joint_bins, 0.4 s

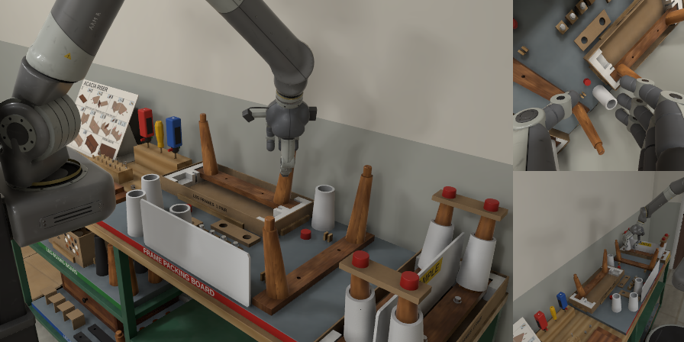R joints 51 27 32 111 4 46 -98, 585 -118 1081, 26 33 -91, 57 71 42, 60, tips 0 -43 176, 30 41 178, 0 40 178, -30 41 178. Torso joints 858. Base. Camera -206 -923 1515, 60 70 -39, 75 -66 0

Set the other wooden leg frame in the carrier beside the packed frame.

161 101 118 162 155 123 135 100 128 128 128 128 128 128 128 128 128 128 128 128 128 128 128 128
